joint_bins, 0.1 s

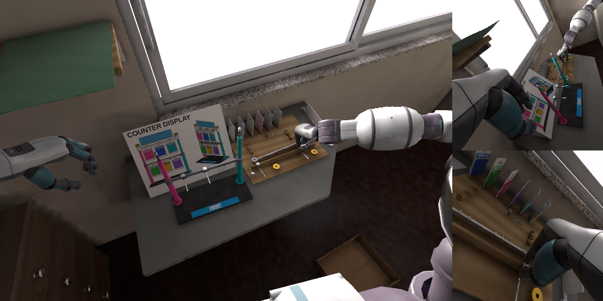R joints 105 48 -100 111 34 -64 71, 744 -165 47, 6 -12 -99, 99 12 4, 0, tips 22 42 154, 24 70 156, 9 53 89. L joints 119 104 -73 105 128 -71 -45, 507 584 419, 15 -14 -98, -69 70 -21, 24, tips 21 -35 153, 30 -80 155, 6 -80 155. Torso joints 428. Base. Camera 132 279 865, 63 -9 -77, -21 -98 -5

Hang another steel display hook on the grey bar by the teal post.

131 128 126 130 130 128 129 0 128 128 128 128 128 128 128 128 127 128 128 128 128 128 128 128 53 128 128 128 128 128 128 128 128 128 128 128 128 128
